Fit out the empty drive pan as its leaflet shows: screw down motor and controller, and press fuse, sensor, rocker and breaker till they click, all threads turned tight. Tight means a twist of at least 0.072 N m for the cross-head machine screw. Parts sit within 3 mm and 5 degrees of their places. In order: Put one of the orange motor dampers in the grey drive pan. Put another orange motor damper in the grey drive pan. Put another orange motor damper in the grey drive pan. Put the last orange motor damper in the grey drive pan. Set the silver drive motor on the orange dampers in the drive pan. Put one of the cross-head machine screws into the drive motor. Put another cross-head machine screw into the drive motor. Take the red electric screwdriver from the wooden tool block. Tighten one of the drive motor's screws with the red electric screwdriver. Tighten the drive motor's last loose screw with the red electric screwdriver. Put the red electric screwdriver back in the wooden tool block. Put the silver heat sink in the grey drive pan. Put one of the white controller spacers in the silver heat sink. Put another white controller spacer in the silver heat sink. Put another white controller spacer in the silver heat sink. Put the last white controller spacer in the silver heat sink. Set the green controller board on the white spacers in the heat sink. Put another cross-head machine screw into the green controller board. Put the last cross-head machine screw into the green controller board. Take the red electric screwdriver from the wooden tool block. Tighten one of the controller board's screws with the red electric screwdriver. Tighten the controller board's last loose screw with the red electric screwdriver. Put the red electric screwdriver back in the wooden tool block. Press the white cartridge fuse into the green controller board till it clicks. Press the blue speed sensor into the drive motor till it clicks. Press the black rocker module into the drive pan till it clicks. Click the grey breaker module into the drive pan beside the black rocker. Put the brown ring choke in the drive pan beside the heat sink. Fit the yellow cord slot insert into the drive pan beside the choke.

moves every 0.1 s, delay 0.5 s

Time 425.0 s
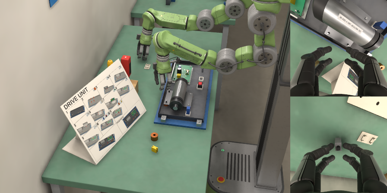C538 R490804748478597497512500401022t518481647i518519647m482519646r482482646e579740733 L518782643500600500531500405035t518526647i518475647m482475647r482525646e591740629

Rt500505500i500495500m500495500r500504500
Rt500505500i500495500m500495500r500504500
Rt500500499i500500499m500495500r500504500
Rt500500499i500500499m500495500r500504500
Rm500495500r500504500
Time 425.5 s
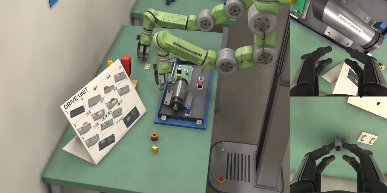C538 R490804748478597497512500401015t518485647i518515647m482515647r482485646e579740733 L518782643500600500531500405035t518526647i518475647m482475647r482525646e591740629

Rm500495500r500504500
Rm500495500r500505500
Rr500505500
Rt500506498i500491497m500491496r500508496
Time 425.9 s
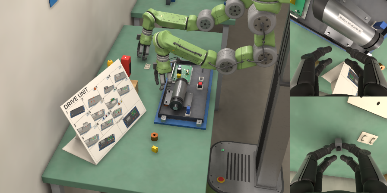C538 R490804748478597497512500401015t518485647i518516647m482510647r482489646e579740733 L518782643500600500531500405035t518526647i518475647m482475647r482525646e591740629

Rt500520491i500472486m500473483r500526484
Rt500531482i500458472m500459467r500540469
Rt500533478i500455467m500457462r500542464
Rt500533478m500457462r500543464
